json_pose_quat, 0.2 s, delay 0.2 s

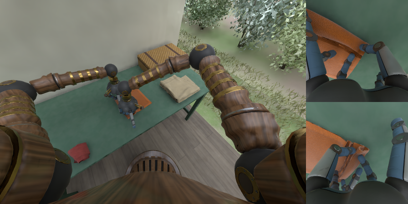R 484 188 835, -4 8 -100, -38 92 9, 17, tips 0 -19 177, 124 0 173, 0 17 176, -126 0 172. L 634 305 834, -4 9 -99, -38 92 10, 28, tips 0 24 179, 146 0 158, 0 -24 179, -140 0 162. Base. Head 0 56. Camera 108 4 1554, 55 0 -83, 1 -100 0
{"right": {"position": [0.484, 0.188, 0.835], "rotation": [0.010, 0.195, -0.980, -0.045], "gripper": 0.017, "thumb": [0.000, -0.019, 0.177], "index": [0.124, 0.000, 0.173], "middle": [0.000, 0.017, 0.176], "ring": [-0.126, 0.000, 0.172]}, "left": {"position": [0.634, 0.305, 0.834], "rotation": [0.011, 0.196, -0.979, -0.050], "gripper": 0.028, "thumb": [0.000, 0.024, 0.179], "index": [0.146, 0.000, 0.158], "middle": [0.000, -0.024, 0.179], "ring": [-0.140, 0.000, 0.162]}, "base": [0.000, 0.000, 0.000], "head": [0.005, 0.979]}

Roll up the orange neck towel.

{"right": {"position": [0.485, 0.186, 0.859], "rotation": [0.005, 0.199, -0.980, -0.021], "gripper": 0.027, "thumb": [0.000, -0.024, 0.179], "index": [0.143, 0.000, 0.160], "middle": [0.000, 0.024, 0.179], "ring": [-0.145, 0.000, 0.159]}, "left": {"position": [0.634, 0.304, 0.855], "rotation": [0.003, 0.196, -0.980, -0.025], "ring": [-0.142, 0.000, 0.160]}}
